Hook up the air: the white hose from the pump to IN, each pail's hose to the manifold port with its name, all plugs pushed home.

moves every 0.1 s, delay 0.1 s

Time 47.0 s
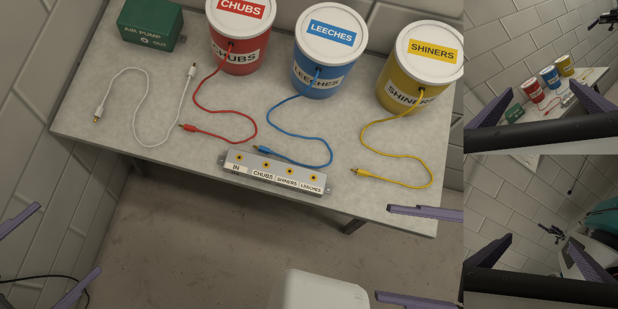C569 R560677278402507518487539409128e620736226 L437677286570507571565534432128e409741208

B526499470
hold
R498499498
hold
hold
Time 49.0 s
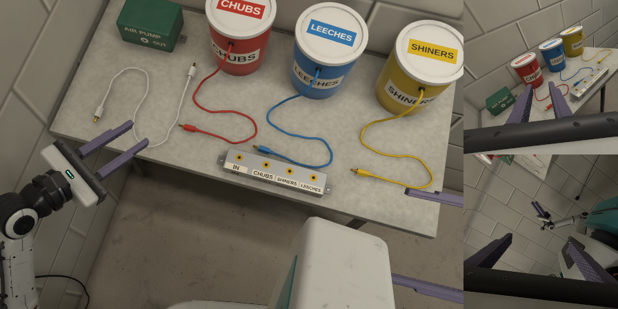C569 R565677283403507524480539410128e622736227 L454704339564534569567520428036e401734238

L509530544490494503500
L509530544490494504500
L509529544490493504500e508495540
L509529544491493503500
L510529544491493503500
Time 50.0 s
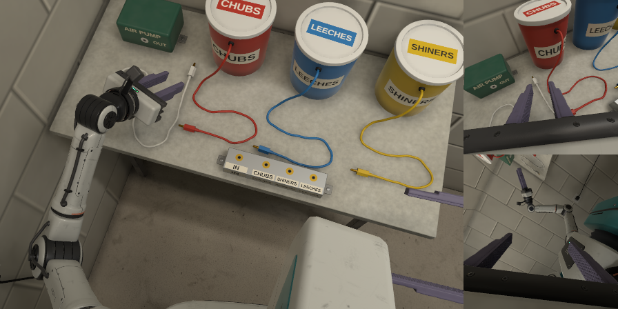C569 R565677283403507524480539410128e622736227 L465737387543566562581503441036e413727279

L509523534492493503500
L506522523494494502500
L503519513496496501500
L501511506
L500503502499499500500
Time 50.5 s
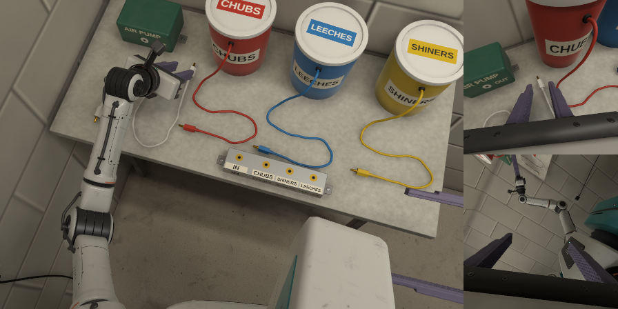C569 R565677283403507524480539410128e622736227 L469748400534575557586500449036e428723293

L500500500
hold
L501502501
L503510506
L506520511501499500500
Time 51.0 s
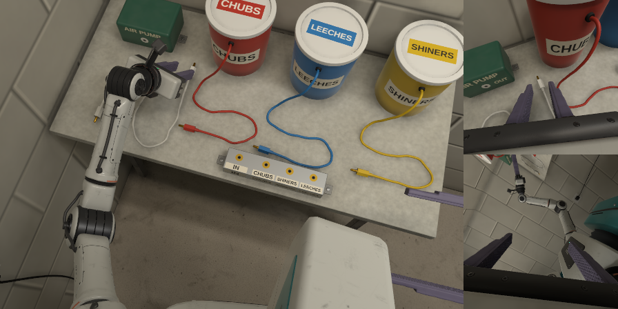C569 R565677283403507524480539410128e622736227 L469749401534575557586500449036e429723293

L507525513
L508525513
L506520512
L505515508
L502508504
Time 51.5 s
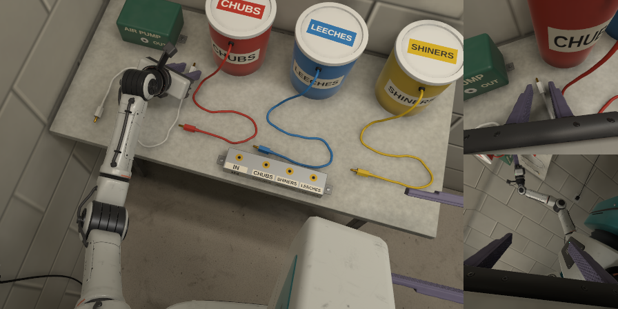C569 R565677283403507524480539410128e622736227 L473762408534574558587500450036e435723296

L501503501
hold
L500500500500500501464
hold
hold
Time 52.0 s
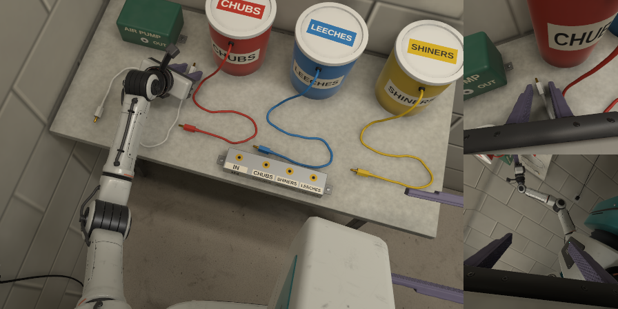C569 R565677283403507524480539410128e622736227 L473763408533575558587501450036e437723296

hold
hold
hold
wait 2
L498484500500497500500
L494470501500495500500
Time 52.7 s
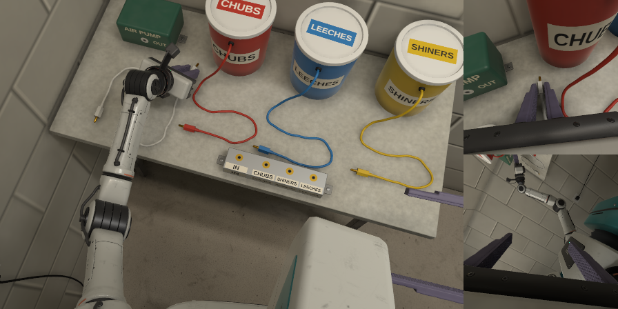C569 R565677283403507524480539410128e622736227 L473762408532575558587501450016e437723296

L476470504500494501500e496494503
L458480506501493501500
L448489505501492501500
L445496504501492502500
L446501506501493502500
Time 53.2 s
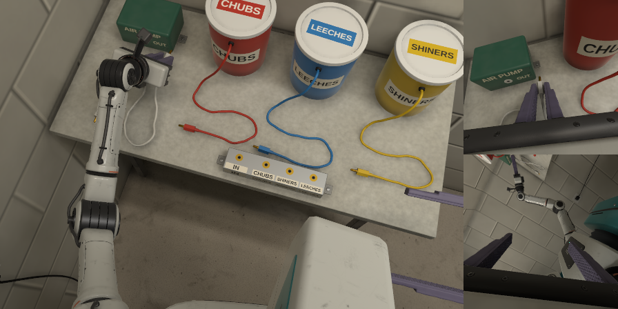C569 R565677283403507524480539410128e622736227 L454750410523574563593503462016e432721296

L451506509501493502500
L471510516500494502500
L493513521500495502500
L503509515501497502500
L502503505
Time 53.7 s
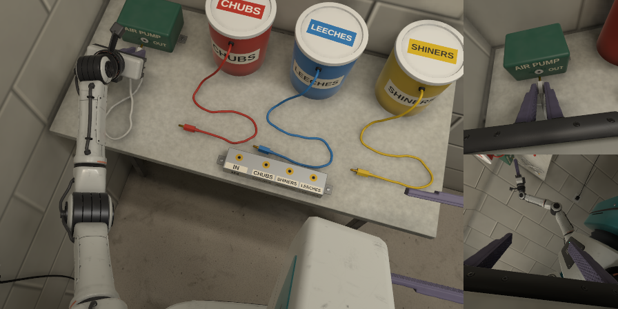C569 R565677283403507524480539410128e622736227 L438755418514575565596506472016e430716299

hold
hold
L502500503499500500500
L503500506
L503500507
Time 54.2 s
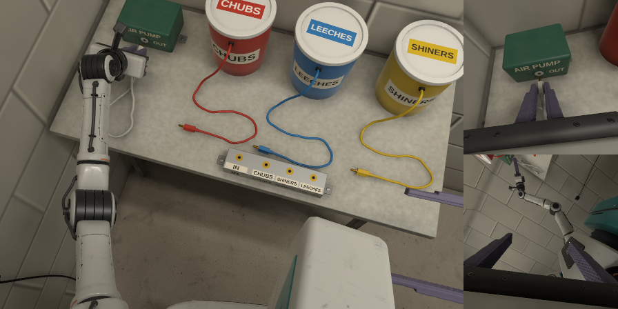C569 R565677283403507524480539410128e622736227 L438755419514575565596506473016e431715300

L502500507
L502500508
L502500509
L502500507
hold
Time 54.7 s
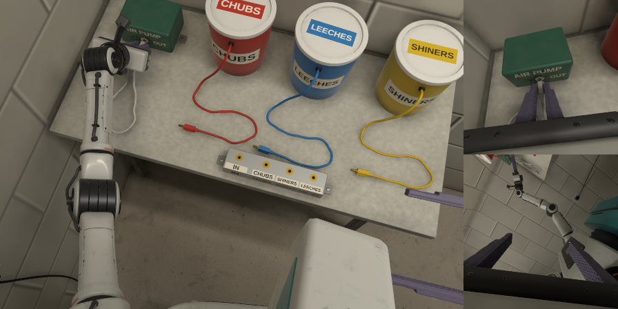C569 R565677282403507524480539410128e622736227 L439755423513575565596506473016e434709304

hold
hold
hold
hold
L503500508502500500500
L504501514503500501500
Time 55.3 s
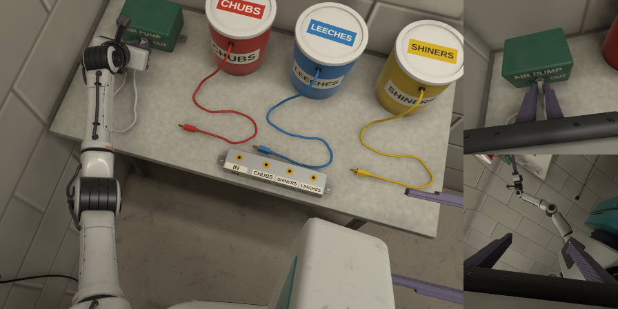C569 R565677283403507524480539410128e622736227 L439755423513575565596506473016e435708305

L505501517504502503500
L505501519504503504500
L504500517504500506500
L504500517505498507500
L504500517508497507500
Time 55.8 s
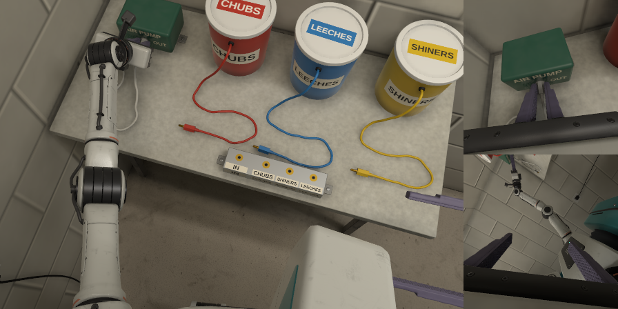C569 R565676281403507524480539410128e622736227 L440756425510577563595512471017e439701308

L505500517511498506500
L505501517512501505500
L504501517511504504500
L503501513507503503500
L502500509503501501500
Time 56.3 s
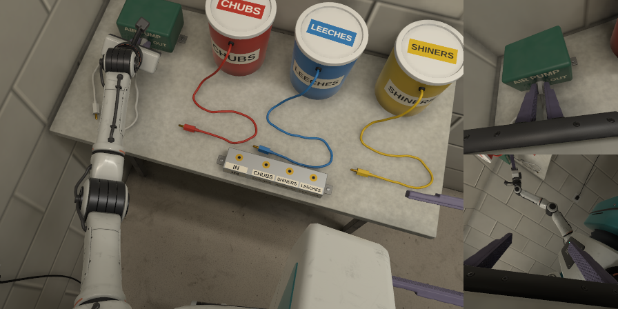C569 R565676282403507524480539410128e622736227 L440756425500573569593525474016e438710304

L501499503501500500500e496500499
L500499499501500500500e493503497
L500499498501500500500
L500499498
L500499498500500500500
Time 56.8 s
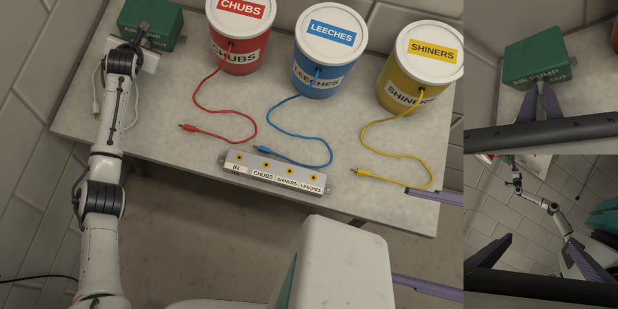C569 R565677283403507524480539410128e622736227 L440756425499572569593527474016e436712303

hold
L499499497500500500520
L499499497
L500499497
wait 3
L500500500
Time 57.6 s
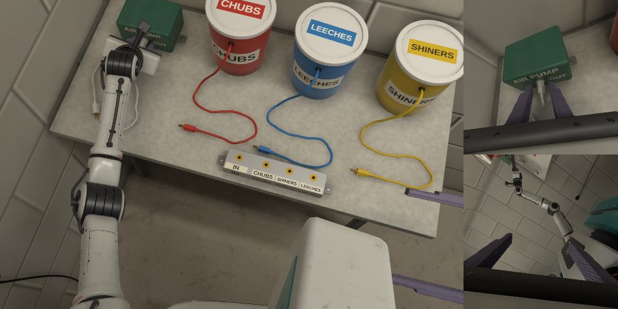C569 R565677283403507524480539410128e622736227 L440755424499572569593527474036e435712302

L501493495498500500500
L501485489497499499500e501505498
L501478482494497498500e506505499
L500476476490496498500e510500503
L494479471487494497500e510496505
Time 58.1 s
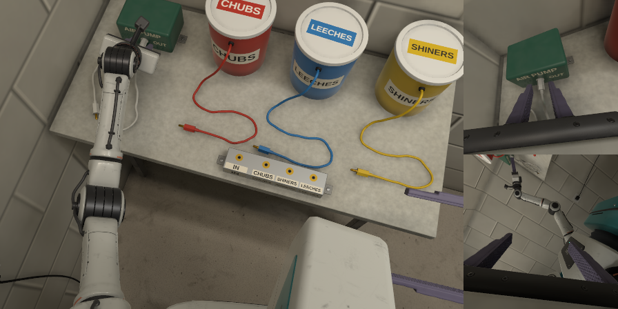C569 R565677283403507524480539410128e622736227 L440749419498575566594524474036e436714302

L486488467485493497500e507494505
L479497465484494496500e499493504
L474503466483494496500
L470506467483493496500
L470508467484493496500
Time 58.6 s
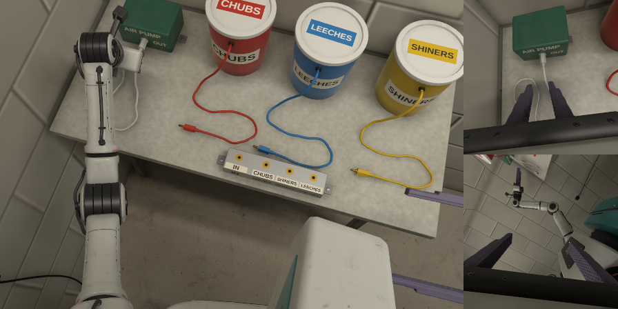C569 R565677283403507524480539410128e622736227 L431744402498590543597512480036e437711303

L469509468484494497500
L469509469484494497500
L471509471485493498500
L475511475486493499500
L485513484489495500500
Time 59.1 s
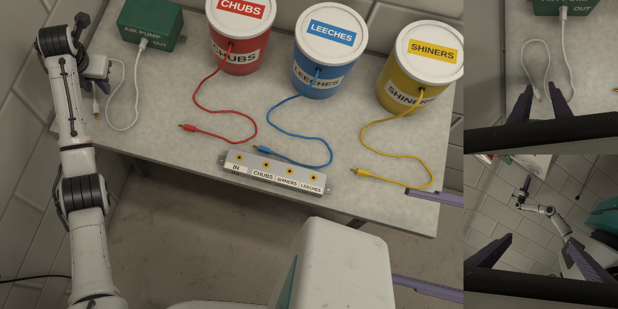C569 R565677283403507524480539410128e622736227 L415749385500599514600501491036e429704305

L493515493493497500500
L498510498
L500503500499499500500
hold
hold
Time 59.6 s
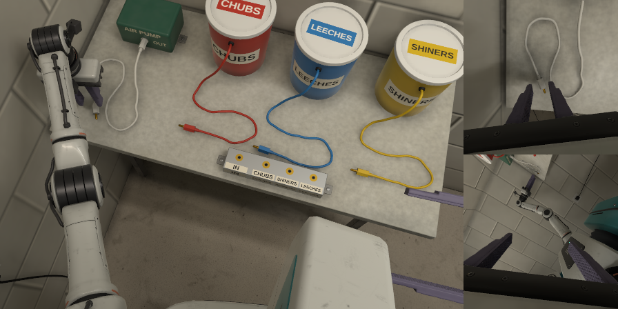C569 R565677283403507524480539410128e622736227 L410754380501600502600500496036e429698307

L499508500500501501495
L498516501
L499519501500501500500
L500517502501501500500
L500515501
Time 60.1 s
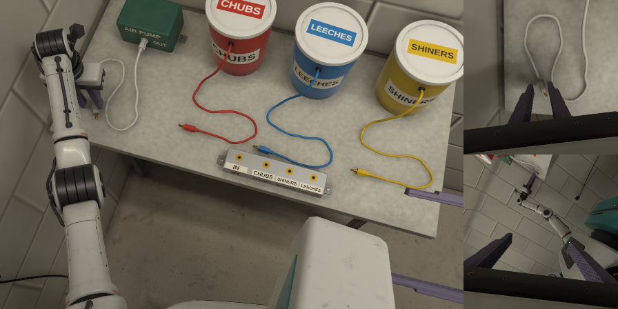C569 R565677283403507524480539410128e622736227 L410760381500600502600500495031e429698307

L500512501
hold
hold
L500502500500500500469
hold
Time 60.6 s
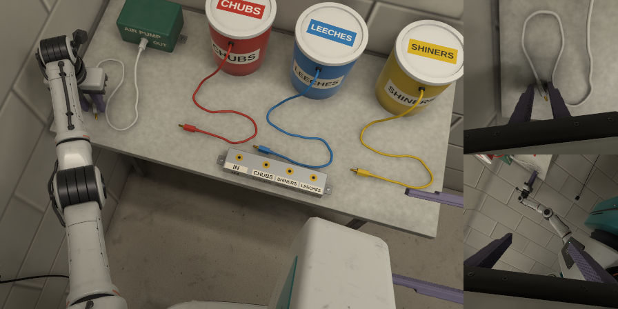C569 R565677283403507524480539410128e622736227 L410764381500600503600500495031e429699307

hold
hold
hold
hold
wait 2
L500494501501501500500
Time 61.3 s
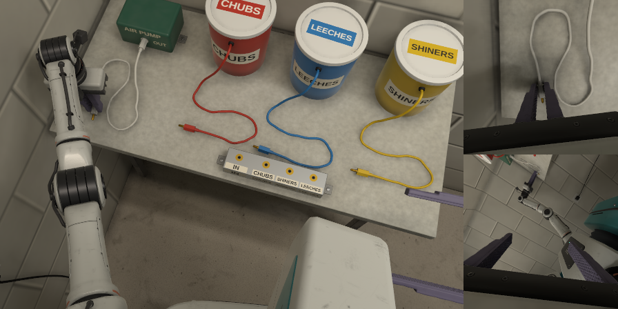C569 R565677283403507524480539410128e622736227 L410764381500600503600500495017e429699306

L501485502504501500500
L506477503508503500500
L513475504511505499500
L524480505513506498500e499531483
L532487505515507497500
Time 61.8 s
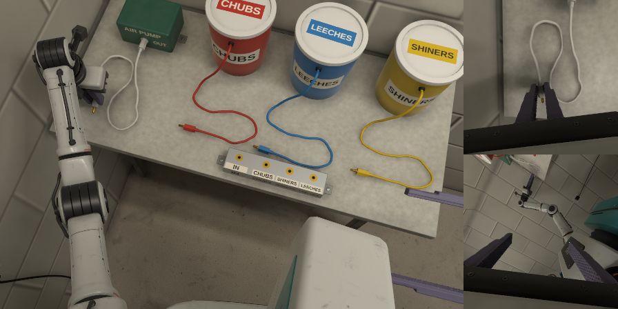C569 R565677283403507524480539410128e622736227 L414755383501599517599501489017e428709302

L537491502517507496500
L538491500517508496500
L539492498517508496500
L540493497517508495500
L540493494516508494500e522529475
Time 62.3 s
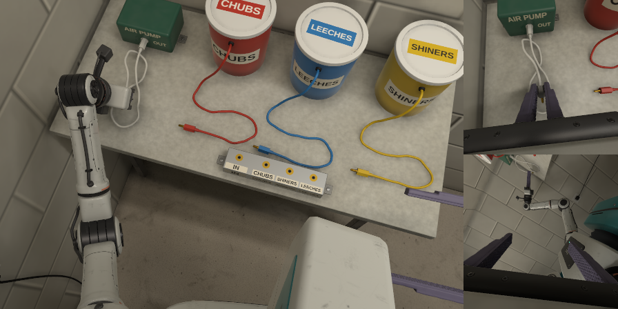C569 R565677283403507524480539410128e622736227 L435750383512588546597500476017e432729290

L541493492516508494500e528527474
L541493490516508494500e534526472
L540494488516508493500e533524469
L540494486516508493500
L541493484516508493500
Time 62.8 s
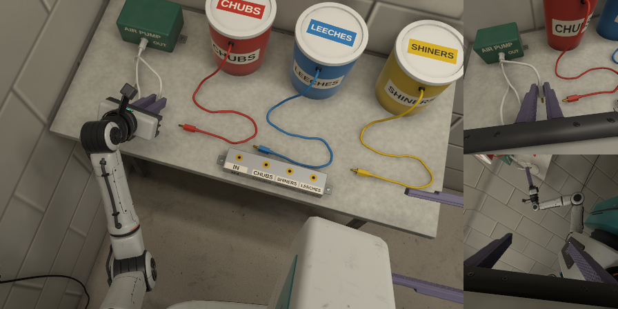C569 R565677283403507524480539410128e622736227 L457746377529568567592498461017e448744274

L541493482516508493500
L540494480516507492500e512514456
L540494479516507491500e502512453
L540494477516507491500e500509452
L540494475515507491500e500505453
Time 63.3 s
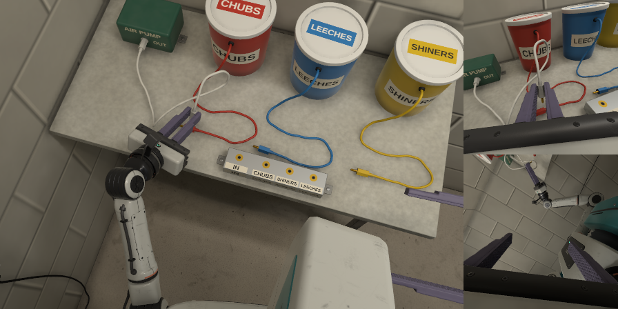C569 R565677283403507524480539410128e622736227 L479743366547539579586500449017e456752251

L540494473515507491500e495502454
L540494471515507490500e492499455
L538496470515506489500e491497459
L532500471513505490500
L526505475509504493500
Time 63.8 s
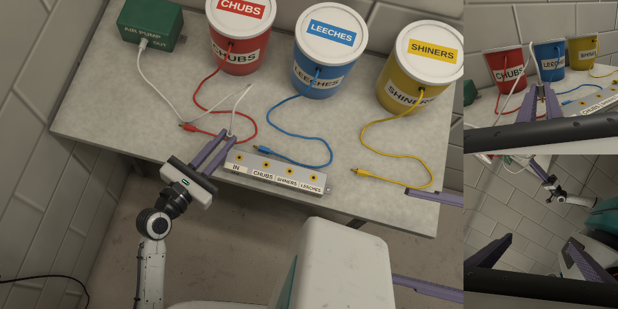C569 R565677283403507524480539410128e622736227 L500740350560507580580500440017e454753226

L515512486505502496500
L505516496503501498500
L500511500
L500504500500501500500
L500500500
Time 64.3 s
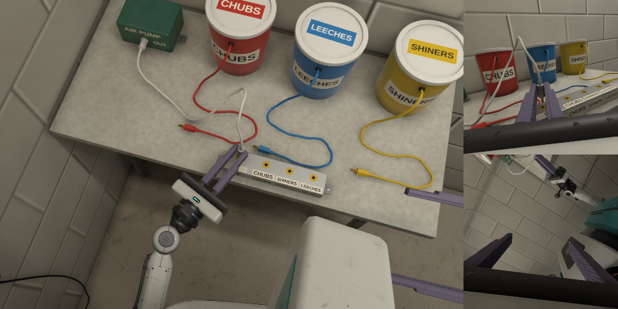C569 R565677283403507524480539410128e622736227 L506746345562498578578500438017e449752219

hold
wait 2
L500502500500500501500
L499505500
L499507500
L499507500
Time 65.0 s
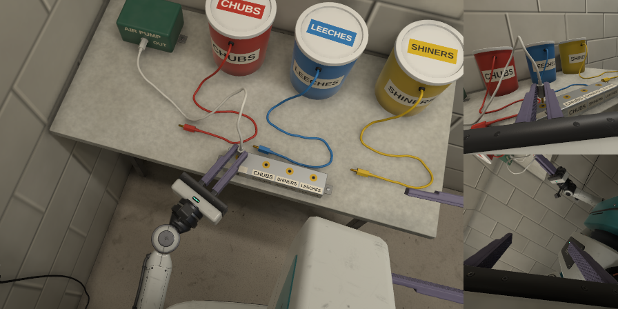C569 R565677283403507524480539410128e622736227 L505747345563499578578501437017e449752219

L500509500
L500509500
L500510501
hold
hold
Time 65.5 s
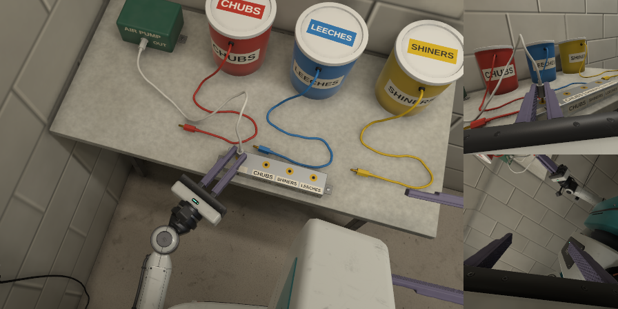C569 R565677282403507524480539410128e622736227 L505749345563498578578501437017e448752219

hold
hold
L500512500498500502500
L500518499497501503500
L500520498497503505500
L499522497496505506500
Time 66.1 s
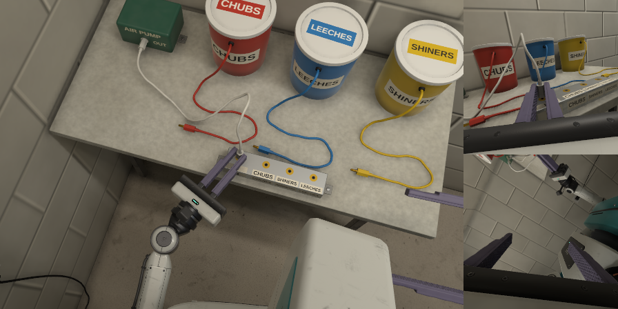C569 R565677282403507524480539410128e622736227 L505751345563498577577501437017e448752219

L499524497495507504500
L498524497495507502500
L498523498493507502500
L498523499491507504500
L499520499492507507500
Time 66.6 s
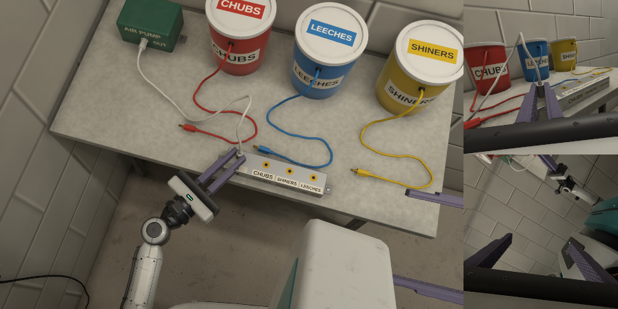C569 R565677282403507524480539410128e622736227 L505752345572498569569500428017e444752224

L499519498495507508500
L500515498497505505500
L500510499499502502500
L500504499500500500500
L501499500500500499500
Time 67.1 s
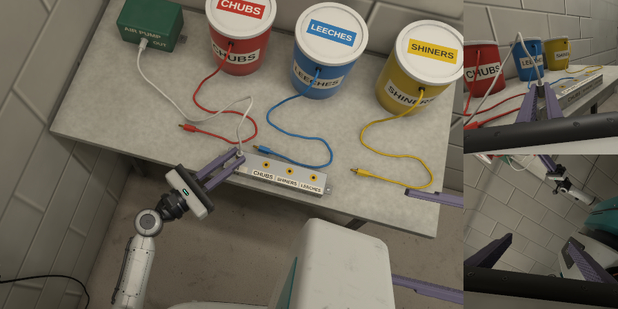C569 R565677282403507524480539410128e622736227 L505752345577500563563501423017e439752228

L501498500
L501497500
L501497500501500500500
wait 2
L501497500501500499520
hold
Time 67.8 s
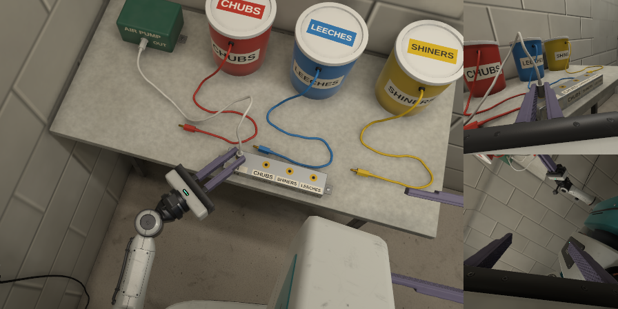C569 R565677283403507524480539410128e622736227 L505752345577500564564501423017e439752228

hold
hold
hold
hold
R499501502500500500460 L498503499
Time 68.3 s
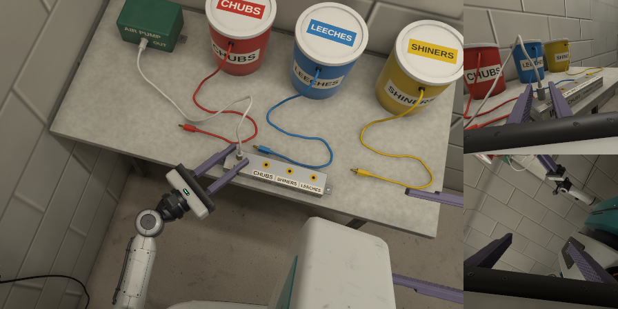C569 R565677283403507524480539410128e622736227 L505751345577498563564501423037e440752228

R495507508499500498460 L494501496
R490514517497500496460 L490499492
R486522526495501494500 L485497488
R483527532493502493500 L482496485
R481530535493502492500 L481496486
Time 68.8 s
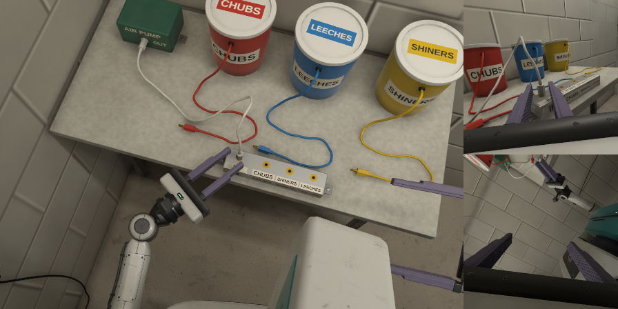C569 R561683290404513524482536408128e624734229 L501750342577499564564501423037e437751224

R481532535493502491460 L482497488500499500500
R482532535492503491460 L483498490
R483532535492503491460 L484498492
R483533535493503491471 L484498495
R483533534493504491500 L484499497500499500500
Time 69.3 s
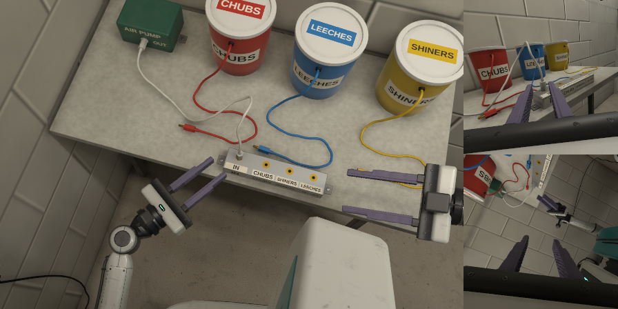C569 R551700309408531523485525404046e628728239 L491749335577499564564501423037e432749217

R483533533493504491500 L484499498
R483534533493504491500e488499530 L483499498
R484534534493504491500e484501530 L483500498500499499500
R484535533493504491500 L483500499
R484535532493504492500 L483500500500499500500
